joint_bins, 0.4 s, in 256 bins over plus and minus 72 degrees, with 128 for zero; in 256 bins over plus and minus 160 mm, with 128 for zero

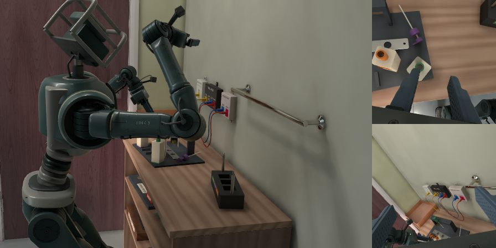R joints 92 34 -23 122 -103 77 54, 370 -66 607, 61 79 -7, 74 -60 -31, 110. L joints 0 63 30 136 -99 98 19, 362 340 236, 49 -20 -85, -29 -96 5, 40. Torso joints 379. Base. Camera -46 -1569 689, 28 93 -24, 96 -27 5

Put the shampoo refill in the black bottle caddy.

128 128 128 128 128 128 128 255 125 132 109 122 111 121 133 93 128 128 128 128
